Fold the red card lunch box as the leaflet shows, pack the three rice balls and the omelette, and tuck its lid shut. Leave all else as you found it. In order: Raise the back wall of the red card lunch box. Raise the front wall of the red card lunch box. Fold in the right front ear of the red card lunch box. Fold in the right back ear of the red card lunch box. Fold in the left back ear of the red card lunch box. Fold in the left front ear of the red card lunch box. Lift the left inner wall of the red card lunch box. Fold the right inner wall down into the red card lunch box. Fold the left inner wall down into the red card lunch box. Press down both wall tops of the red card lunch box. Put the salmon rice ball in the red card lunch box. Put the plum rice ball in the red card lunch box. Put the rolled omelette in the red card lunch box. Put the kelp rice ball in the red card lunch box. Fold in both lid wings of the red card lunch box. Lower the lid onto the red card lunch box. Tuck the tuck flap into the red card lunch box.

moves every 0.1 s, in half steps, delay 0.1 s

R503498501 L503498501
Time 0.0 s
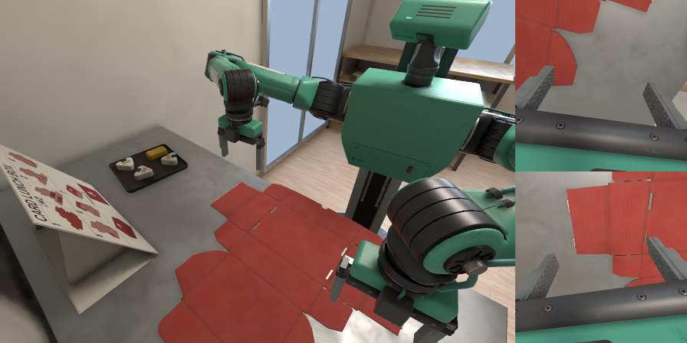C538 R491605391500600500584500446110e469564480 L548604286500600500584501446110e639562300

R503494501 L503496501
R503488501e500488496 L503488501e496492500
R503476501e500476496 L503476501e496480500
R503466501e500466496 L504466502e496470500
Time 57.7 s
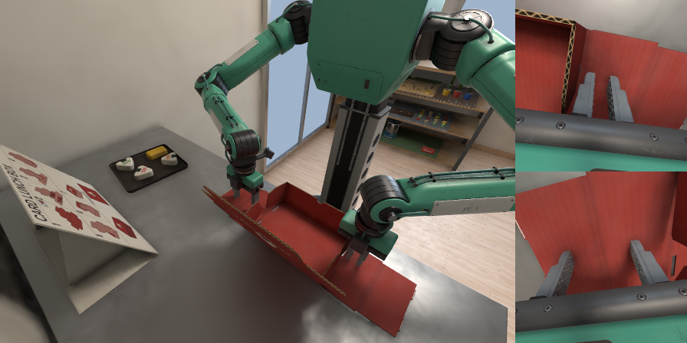C538 R492643387500600500573500432070e460580473 L565639332499600502574502433027e655569333

R509434499498484501500 L556472412498500501500e544460500
R511422498498468501505 L560478417503500505509e544466505
R514418496500444500500 L553496432506500506500
R516416491500422500505 L540514449506500506500
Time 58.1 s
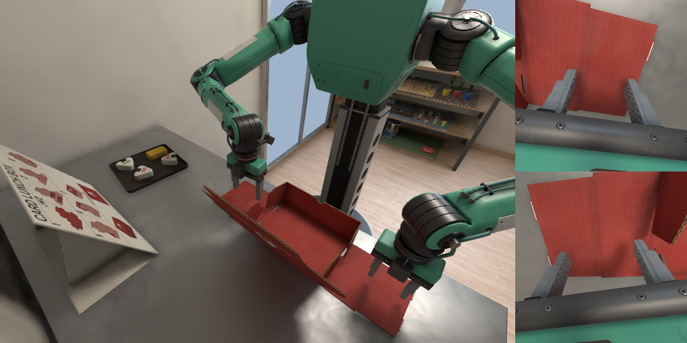C538 R494630386499600499584500446078e457575472 L577635313497600503574504433060e665561333

R515434482500414500500 L520532475
R517454474500414500505 L506540494
R522476466503412501500e511466452 L500538504
R525490460501410502505e518470448 L499526503
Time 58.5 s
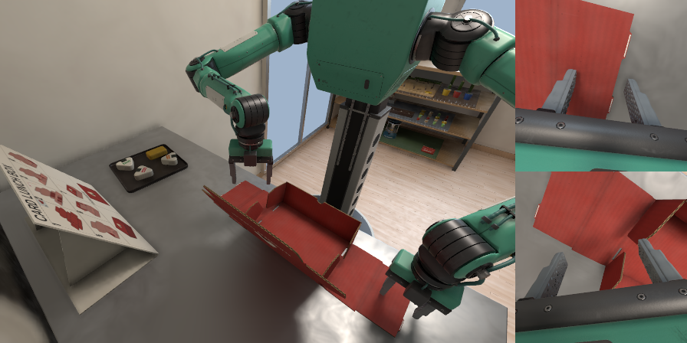C538 R498617381500600500600500506088e456566466 L581642308495600505574507433060e668561334

R525498455500412500500 L501514502
R523502456500416500500
R518512467500436500500
R512522477500458500500
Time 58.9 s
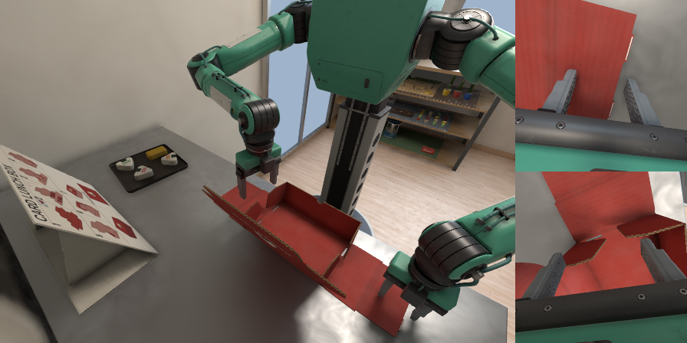C538 R503617372499600500577500564093e460561455 L581643308496600504574506433059e667562334

R506532490500480500500
R503536498498494501503
R502526503
R504516507
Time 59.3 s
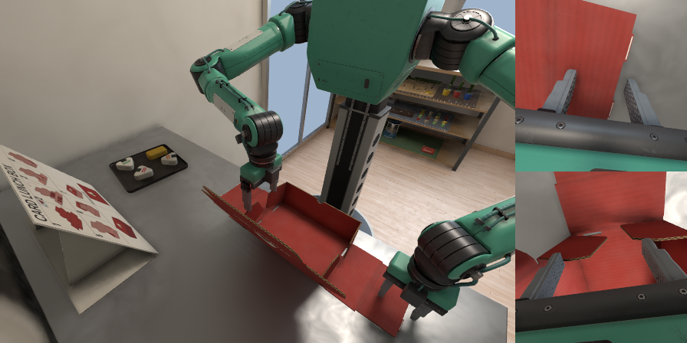C538 R504623370499600499567501574096e463563452 L581643308496600504574505433059e667562334

R508518514
R513518523
R516518523504500495500
R514518520504500495497
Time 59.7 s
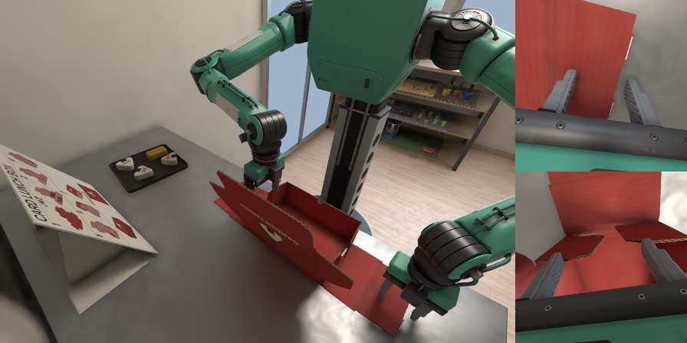C538 R506623372499600499567502574095e462564454 L581643308496600504574505433059e667562334

R511520515
R507520508501500502484
R504520507
R503516505498500501483
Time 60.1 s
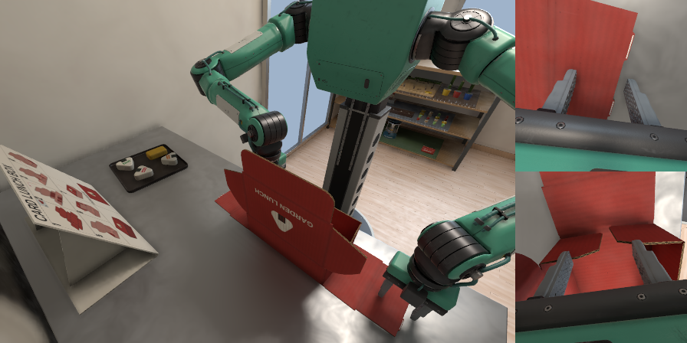C538 R508625374500600500567500574074e463565454 L581643308496600504574505433059e667562334

R503520505
R502514503
hold
hold
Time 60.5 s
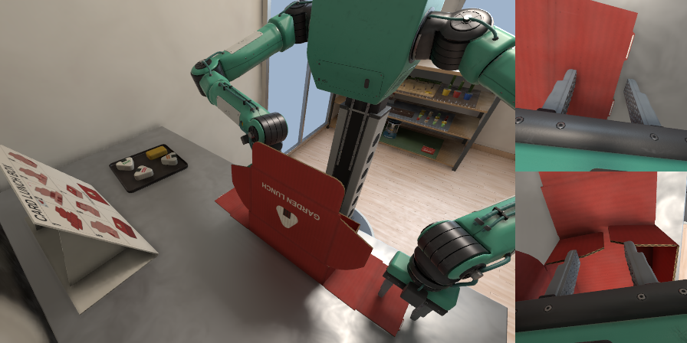C538 R508626374499600499567501574055e463565454 L581643308496600504574505433059e667562334

L492508509
L484506516
L477504520502504503500
L472502523
L479502519
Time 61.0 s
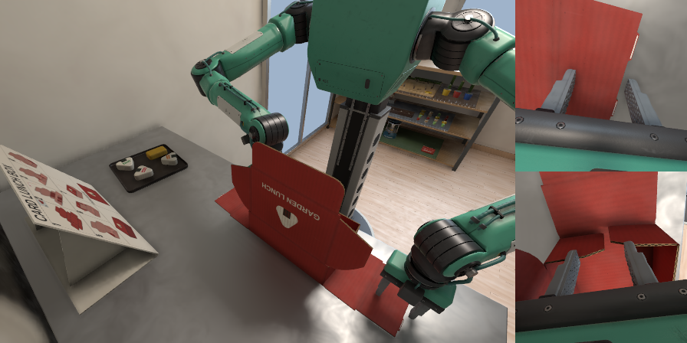C538 R508626373499600499567501574055e463565454 L579643310496600503574505432060e665563334

L486500512
L490496510
L490490510
L492478509505500504500
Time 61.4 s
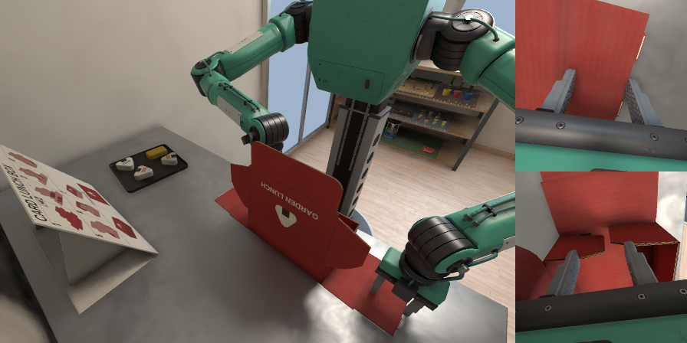C538 R508626373499600499567501574055e463565455 L578643311496600503573505432060e665563334

L495468507506500506500
L493464508507502508500
L490464510507502508500
L488462511506500506500
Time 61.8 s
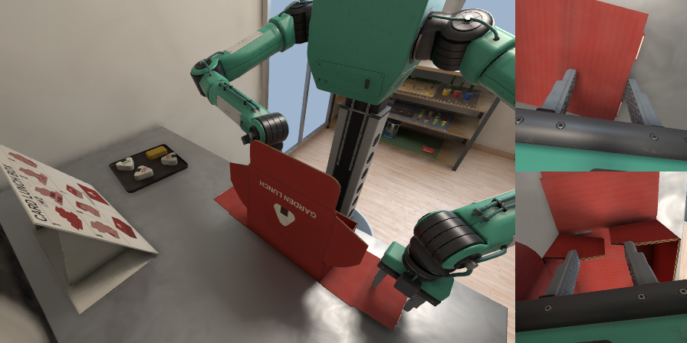C538 R508626374499600499567501574055e462565455 L577638311493600506573509432060e667561334

L487462514506500506500
L484466516506500506500
L481470520505500504500
L476476523505500504500
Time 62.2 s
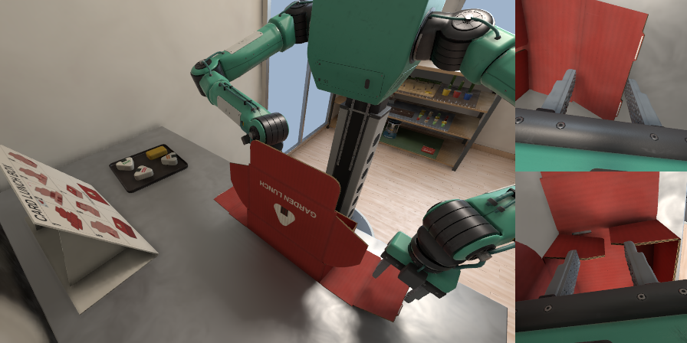C538 R508626374499600499567501574055e462565455 L575631313490599510573514433060e668559334

L474482527
L480490521503500505500
L492498509503502505500
L513514490506502506500
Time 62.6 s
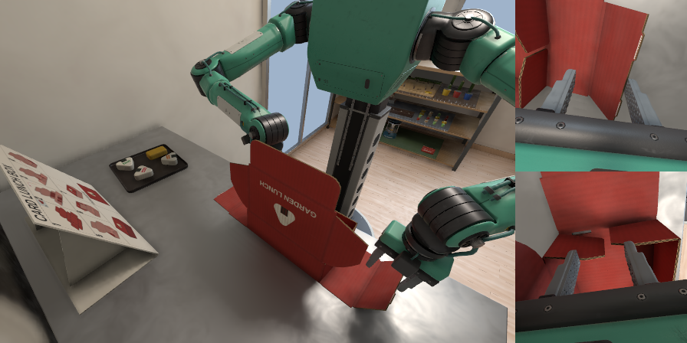C538 R508626374499600499567501574055e463565455 L572626316488599511573517433060e667559333

L531526473506500506500
L536534470506500506500
L532538475506500506500e512500505
Re501500497 L522546483505500504500
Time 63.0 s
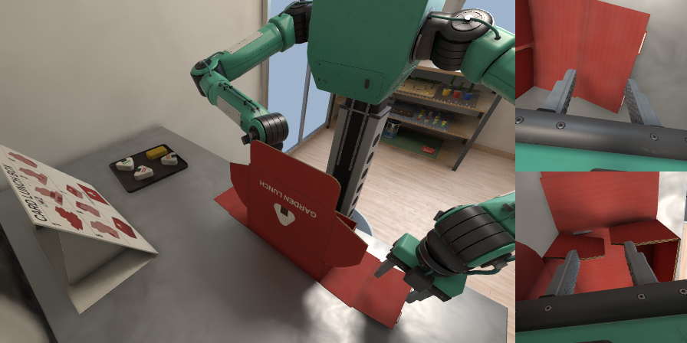C538 R508626374499600499567501574055e463565455 L577633311484597515571522433060e671559335

L511548491503500505500
L504532500
hold
hold
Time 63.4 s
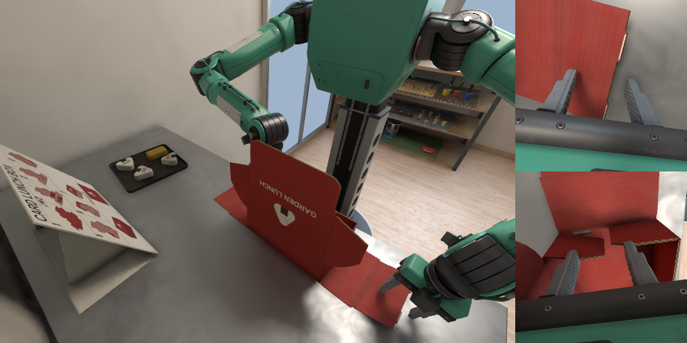C538 R508626374499600499567501574055e462564454 L580641309481597518571526434060e671561335

L498498501
L497498502
L486498512503500501500
L477494520505502504500
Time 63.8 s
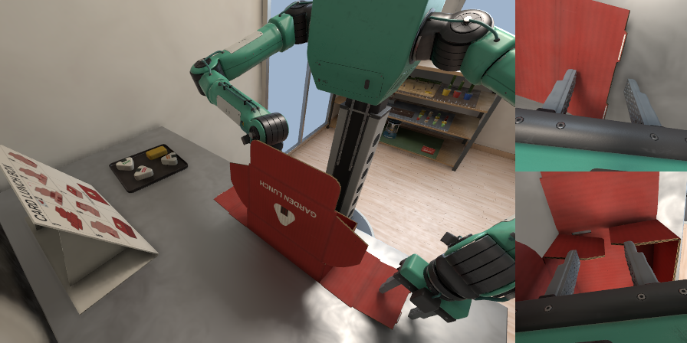C538 R508626374499600499567501574055e462564454 L579641309481597518571526434060e671561336

L477484520507502508500
L483476514508500509500
L486470512506500506500
L484468516
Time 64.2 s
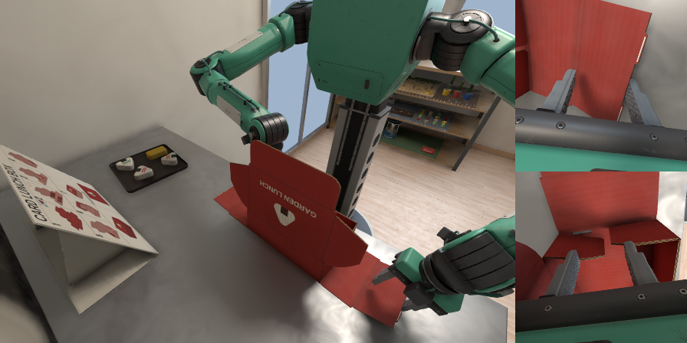C538 R508626374499600499567501574055e462564454 L576637312476595522569533435060e671562335

L478470522500500500500
L474478527495500496500
L470484529491500492500
L470494529488500486484
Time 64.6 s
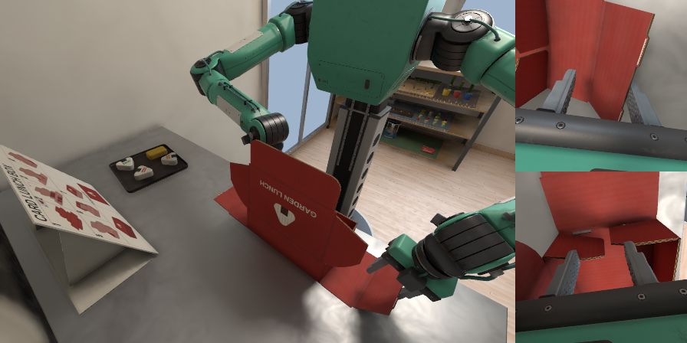C538 R508626373499600499567501574055e462564454 L572632316478595520570530435060e670561335

L476508523485502481500
L486516515481502479466
L493522508478500478500
L498524504478500478500
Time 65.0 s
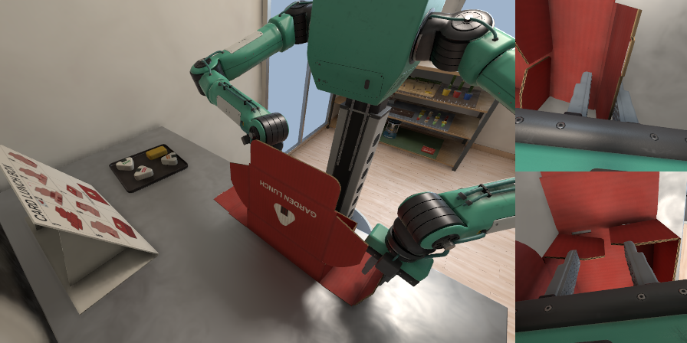C538 R508626373499600499567501574055e462564454 L568634319492599508572512432021e663563333

L500516500487500485500
L499504503494500494500
hold
L499500503499500498479
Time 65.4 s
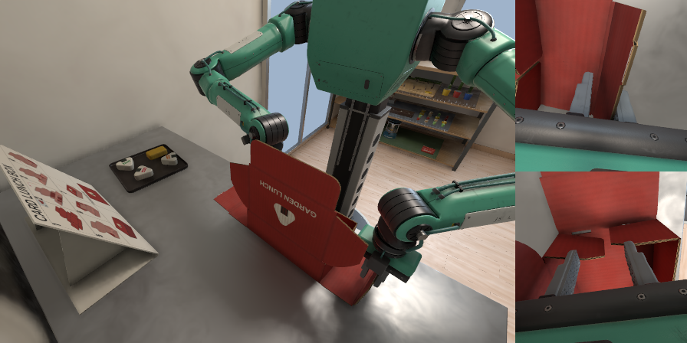C538 R508626373499600499567501574055e462564454 L568636319500600500573500431021e658564332

hold
hold
hold
L499494503
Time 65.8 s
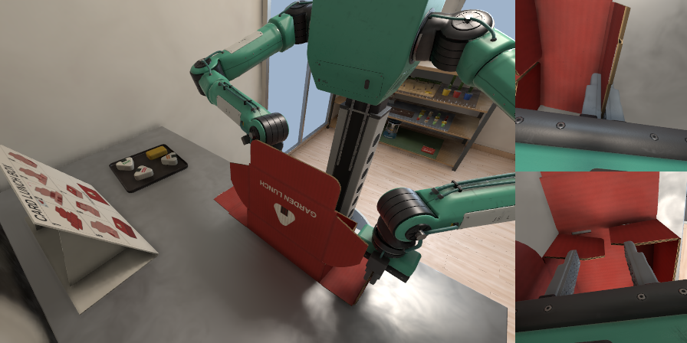C538 R508626373499600499567501574055e462564454 L568637319500600500573500431002e657564332

L496476505
L492454509e496482493
L486444515e492478491
L482446517
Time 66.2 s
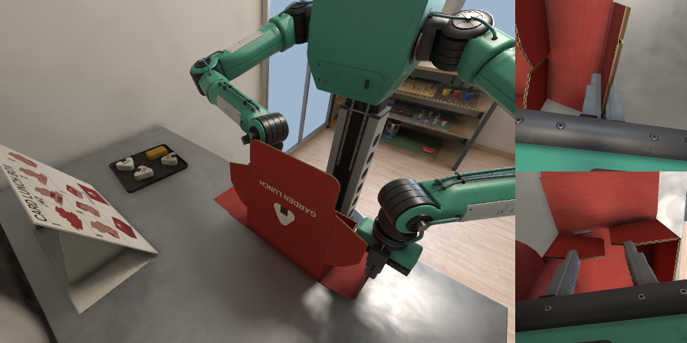C538 R508626374499600499567501574055e462564454 L567630320500600500573500431002e657563331

L476452523
L472458528
L466462533
L463468535
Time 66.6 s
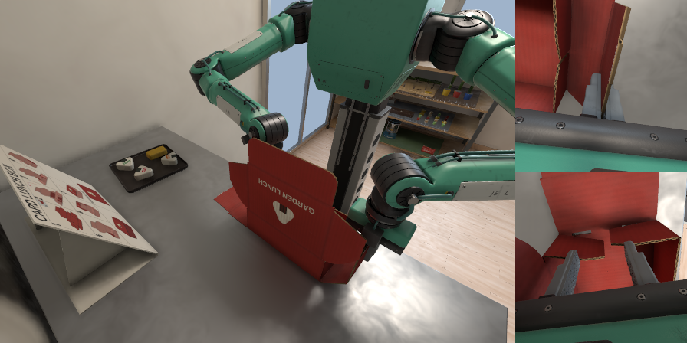C538 R508626374499600499567501574055e462564454 L562621325501600500573499431002e654560329

L460476539
L462484538
L476490526
hold
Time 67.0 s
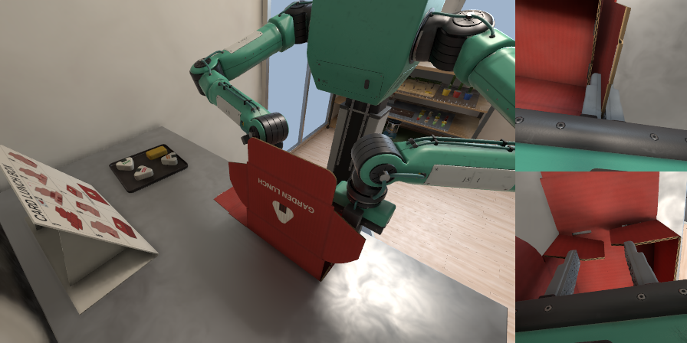C538 R508626374499600499567501574055e462564454 L554617332501600500573499432002e646561328

L498498504
hold
L499498503501500502516
L500494500501502502500
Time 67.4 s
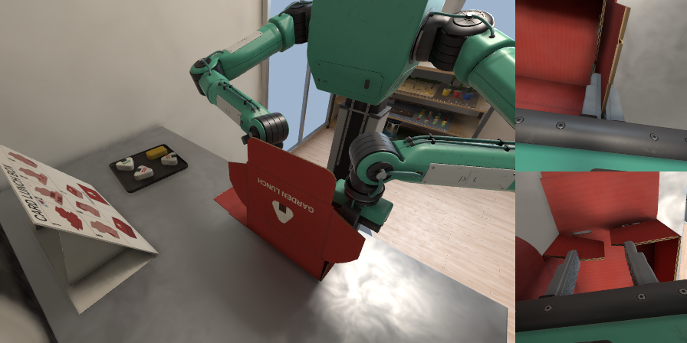C538 R508626374499600499567501574055e462564454 L554617333501600500573499431003e645561328

L504488495501502502521
L508484491498502501500
L512480489498502501506
L519470480496500505500
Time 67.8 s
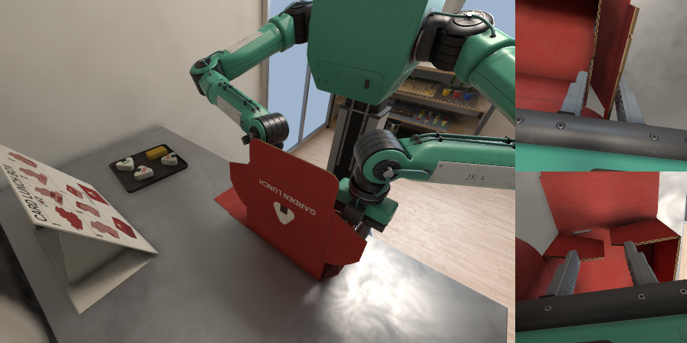C538 R508626373499600499567501574055e462564454 L555614331500600500572500430040e647560328

L526460473492500507500
L535450468491500508500
L535446468491506508504
L516468491495534503500
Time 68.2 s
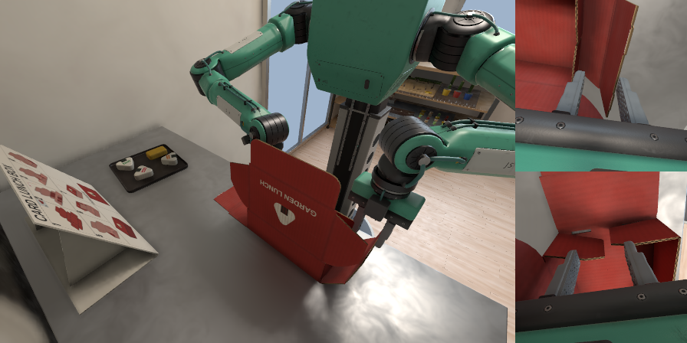C538 R508626373499600499567501574055e462564454 L562604324494600494571500429044e657554329

L494494517498566497504e491490496
L483508531499582491500e473496493
L481508532499584491504e468500493
L482512529499582491500e471504494
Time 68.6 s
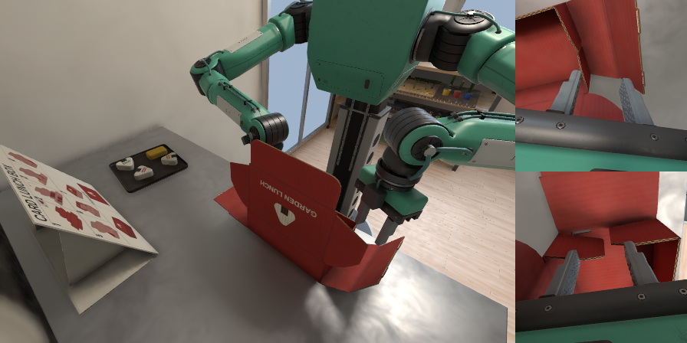C538 R508626373500600499567501574055e462564454 L560604328495600496523497403052e654553328

L482516524500582493503
L479520519501582495500
L479524516501584495503
L481526515501580495500
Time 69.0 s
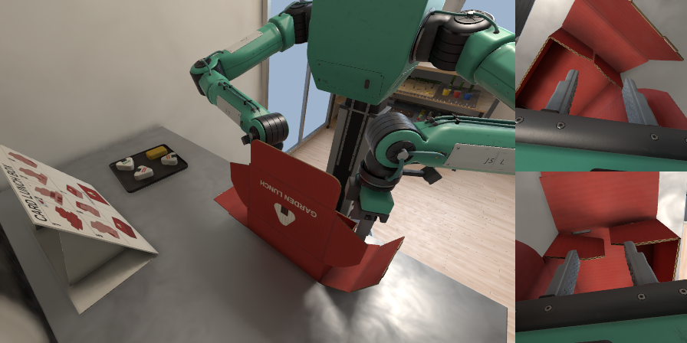C538 R508626373500600499567501574055e462564454 L556608332498600498470498405058e650554327

L481532515502574496500
L484544509502548496500
L489550502501522497500
L496536500500508500500
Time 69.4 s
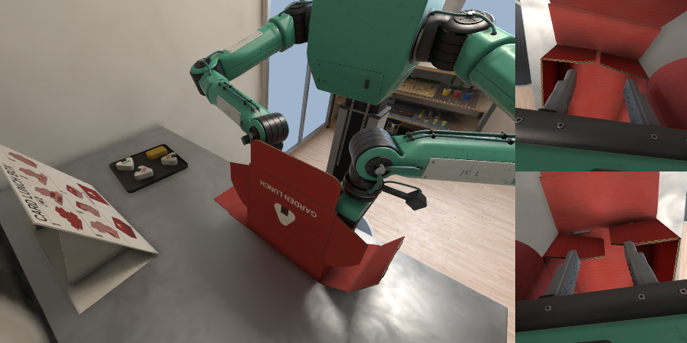C538 R508626373500600499567501574055e462564454 L553616334501600500432501427058e645557327

hold
L501498502498500501500
hold
L499500503
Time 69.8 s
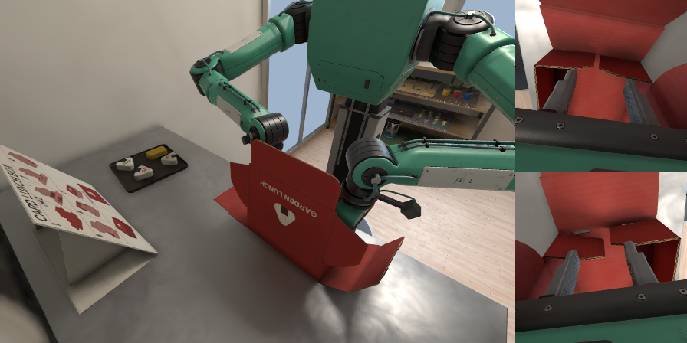C538 R508626373499600499567501574055e462564454 L553620334500600500430500428058e644559327

L499510503
L502520503500498500500e496502500
L503526505
L501524506
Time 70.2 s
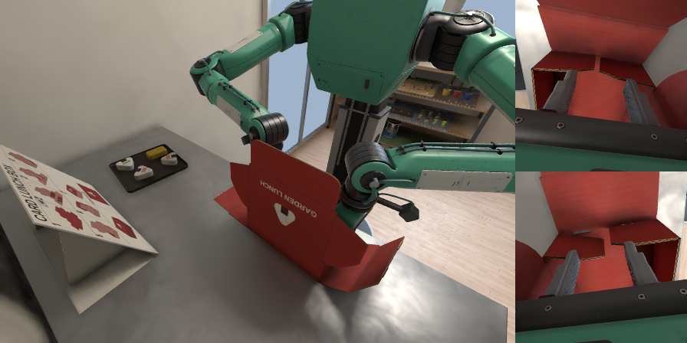C538 R508626373500600499567501574055e462564454 L553623334500600500431500428058e644559327

L500520507
R497508506 L497514506
R498486508502504499500 L497512506
R494464513502510499503
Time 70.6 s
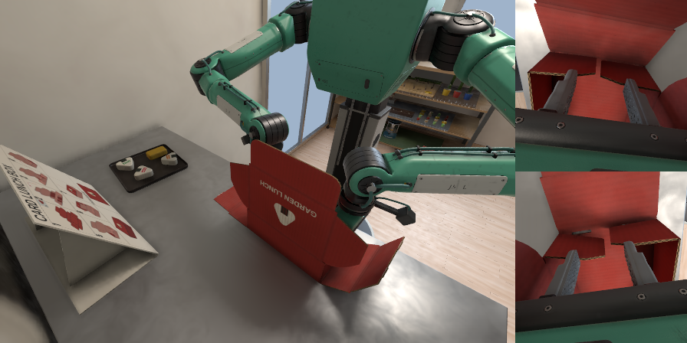C538 R508626374499600499567501574055e462564454 L553625335500600500431500428057e644560328

R482462524500530500500
R469474539500552500500
R458488552502568499500
R454496557500578500500
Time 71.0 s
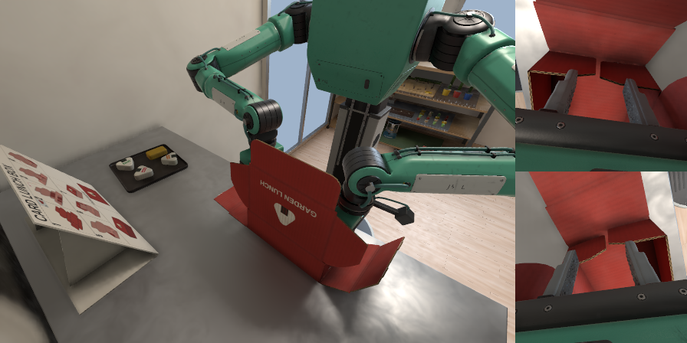C538 R503619380499600500585501553058e459563459 L552625335500600500431500428057e644560328

R452504558499580498500e472512564
R453510555499580498503
R452522549500580496500
R453534543499578494500
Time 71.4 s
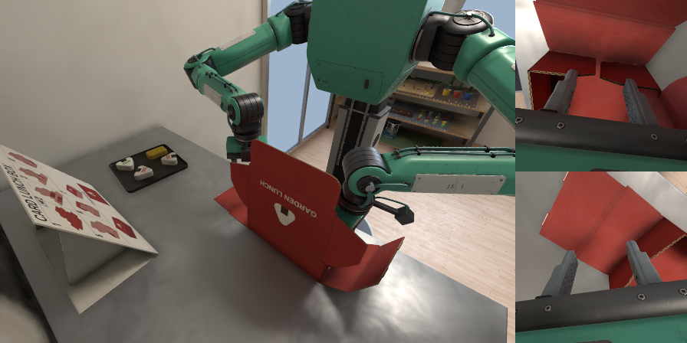C538 R493621392500600499600500496061e453566473 L552625335500600499431500428057e644560328

R452546537499580494500
R455552533499578494500
R464556525497562495500
R473558518497544495500e504524535
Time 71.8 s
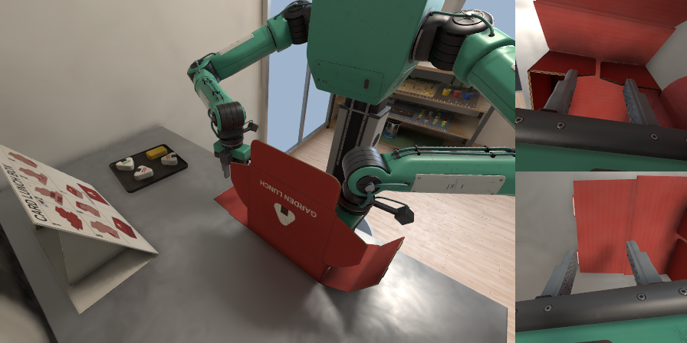C538 R483633400504600496579494439061e452575490 L552625335500600499431500428057e644560328

R486554508499522498500
R497546502500506500500
R503536501
R500526500
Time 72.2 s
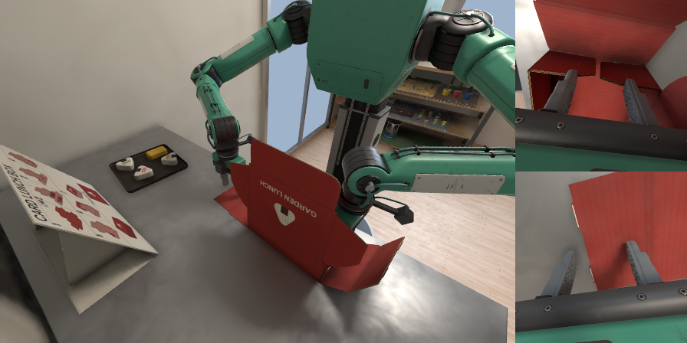C538 R481643401505600495572493431061e453579492 L552625335500600499431500428057e644560328

R500514500
hold
hold
R509508495
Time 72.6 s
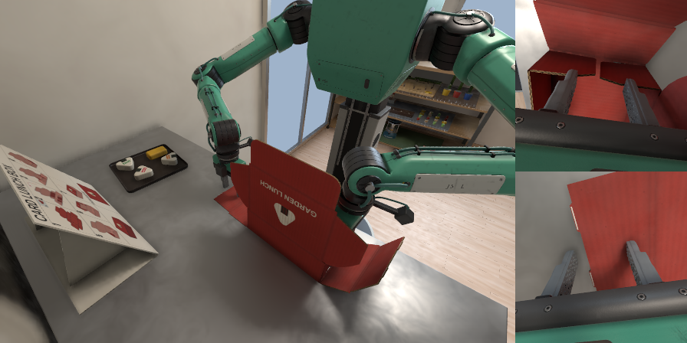C538 R481644401504600496572494431061e453579492 L552625335500600499431500428057e644560328

R516506488
R523504484
R527504482
R520502486
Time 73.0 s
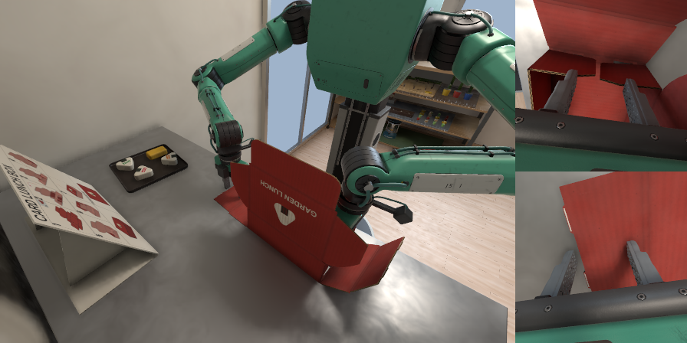C538 R483644399503600497572495431062e454580489 L552625335500600499431500428057e644560328

hold
R510498494495500496497
R510492494
R510480494495500496500
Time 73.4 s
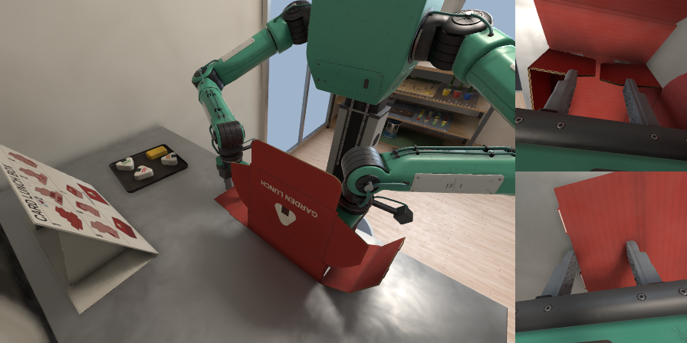C538 R484643398504600496572494431060e455580488 L552625335500600499431499428057e644560328

R510468494494500494500
R510462494493500492500
R510462494493498492500
R509462492494498494500
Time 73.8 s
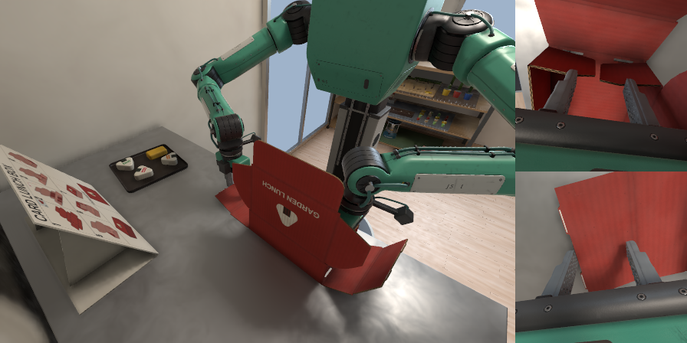C538 R485638397507599493572490431060e454579489 L552626335500600499431499428057e644560328

R513464490494500494500e494486497
R515466487494500494500
R519468485495500496500
R524474482495498496500
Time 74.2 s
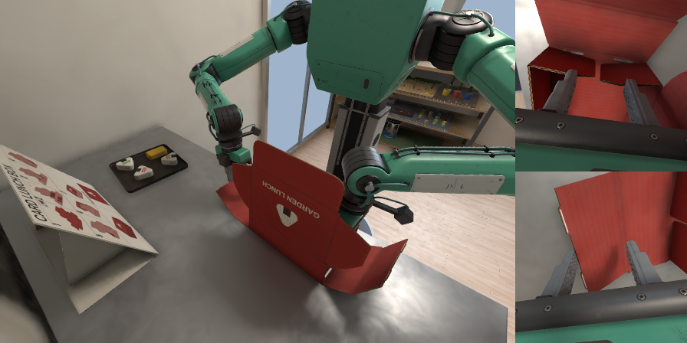C538 R487631396511599490571485431060e452576490 L552626335500600499431499428058e644560328

R526480478495498496500
R519488485
R509498495495500496500
R489514513494500494500
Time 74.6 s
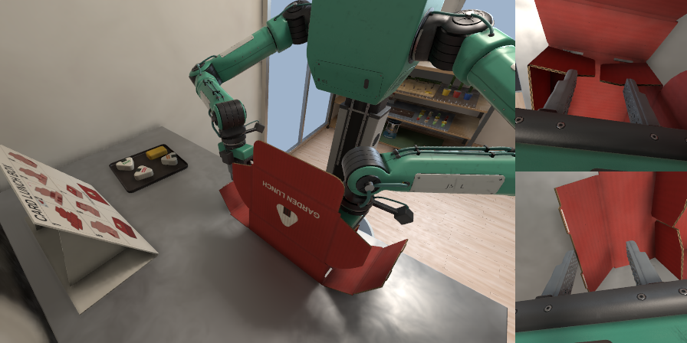C538 R490627393512599488571483432060e453576487 L552626335500600499431499428057e644560328

R471526530494500494500
R464534534494500494500
R469538530494500494500
R480546521495500496500
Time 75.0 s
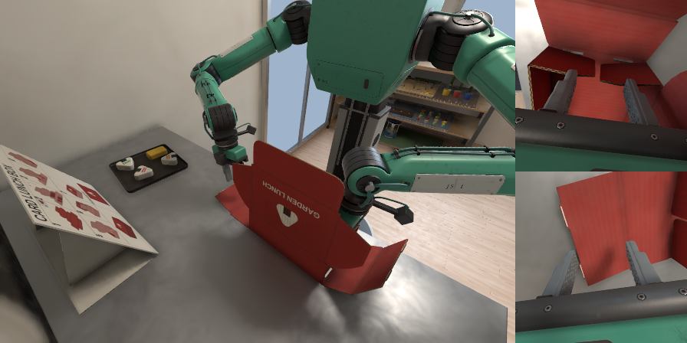C538 R484633398516598484570478432059e452577495 L552626335500600499431499428057e644560328

R491548512495500496500
R496532505
hold
hold
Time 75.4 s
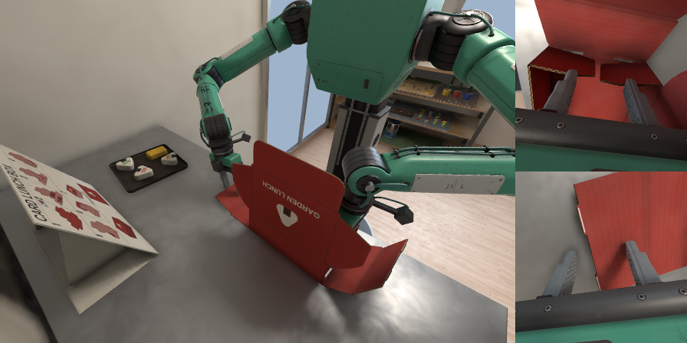C538 R481641401518597482570474433059e453580501 L552626335500600499431499428057e644560328

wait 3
R503498501
hold
R503498501
hold
hold
R513494490495498496500
R524488482493498492500
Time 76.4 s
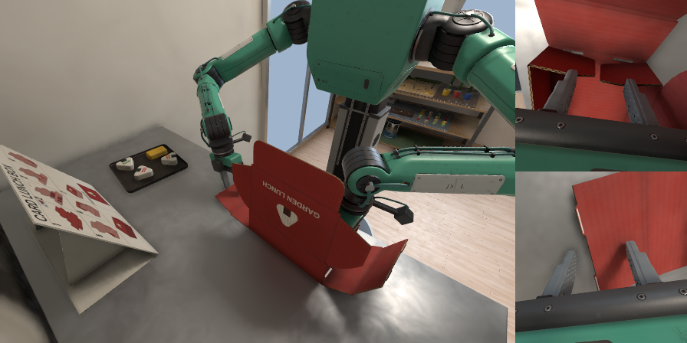C538 R482641400519597482570474433059e453581501 L552626335500600499431499428057e644560328

R523478484493500492500
R518468487493500492500
R517464486e495490487
R523468480500500500500
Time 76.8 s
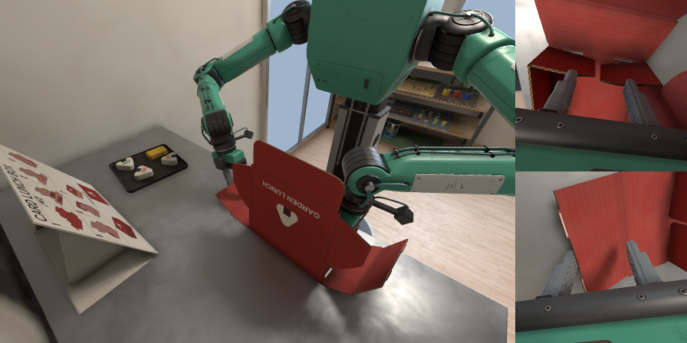C538 R486636397524594477568467435060e453581500 L552626335500600499431499428057e644560328

R529478474506500506500
R534488471510500513488
R530502476514500517500
R523514480519500521464
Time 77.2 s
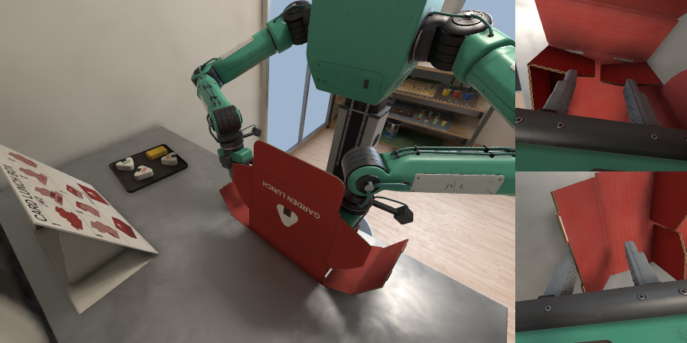C538 R491632392517597483570475433048e453579492 L552626335500600499431499428058e644561328

R511524491524500525500
R503526498524500525500
R501516502514500517500
R500506500
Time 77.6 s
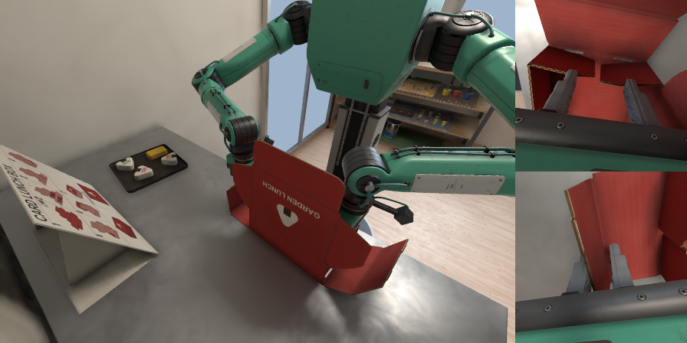C538 R493636390501600499573498431021e457578478 L552626335500600499431499428058e644561328

hold
R501502502500500500479
hold
R501500502
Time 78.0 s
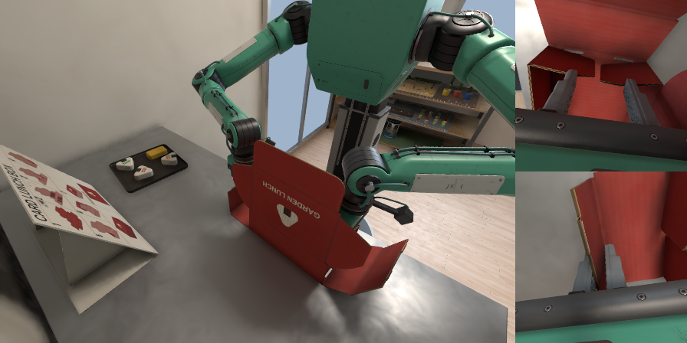C538 R493637390500600499573499431004e457578476 L552625335500600499431499428057e644561328

hold
R499496503
R502476499
R507456496
